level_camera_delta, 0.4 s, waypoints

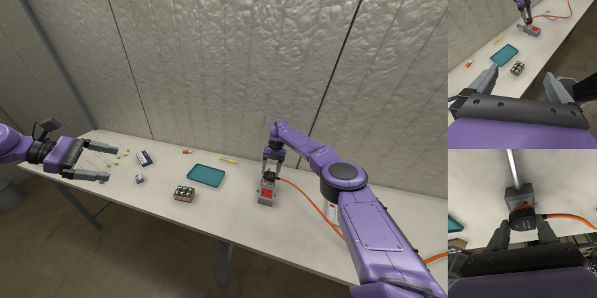R 221 509 518, -12 93 -36, 95 0 -31, 54. L -353 302 349, 78 54 31, 23 20 -95, 94. Base. Camera 611, 0 58 81, 100 0 0

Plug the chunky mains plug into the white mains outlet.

R500510500500500500490 L499500499 B500500500
